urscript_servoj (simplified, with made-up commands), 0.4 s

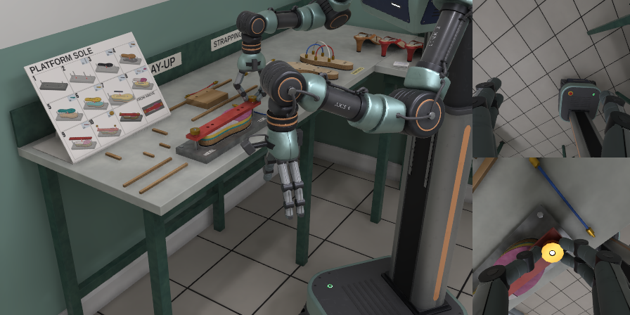R joints -16 40 116 38 -95 -160, 343 -369 890, 0 1 -100, -100 7 0, 22, tips 0 -20 145, 12 18 146, -12 19 147. L joints 25 16 90 16 -115 90, 528 333 972, 0 0 -100, 0 -100 0, 126, tips 0 75 145, 12 -74 147, -12 -74 147. Torso joints 816. Base. Camera 913 1260 1584, -27 -84 -47, -95 31 -2
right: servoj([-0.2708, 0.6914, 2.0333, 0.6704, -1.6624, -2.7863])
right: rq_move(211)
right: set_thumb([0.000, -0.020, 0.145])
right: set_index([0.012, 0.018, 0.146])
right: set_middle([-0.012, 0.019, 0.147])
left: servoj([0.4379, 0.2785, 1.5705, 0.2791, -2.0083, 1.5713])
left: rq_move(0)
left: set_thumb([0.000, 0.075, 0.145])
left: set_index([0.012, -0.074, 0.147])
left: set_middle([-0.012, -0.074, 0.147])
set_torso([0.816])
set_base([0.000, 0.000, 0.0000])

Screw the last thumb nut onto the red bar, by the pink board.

right: servoj([-0.2770, 0.6976, 2.0364, 0.6741, -1.6532, -1.9088])
right: rq_move(243)
right: set_thumb([0.000, -0.011, 0.143])
right: set_index([0.012, 0.013, 0.145])
right: set_middle([-0.012, 0.013, 0.145])
left: servoj([0.4381, 0.2790, 1.5695, 0.2798, -2.0077, 1.5711])
set_base([0.000, 0.000, 0.0001])
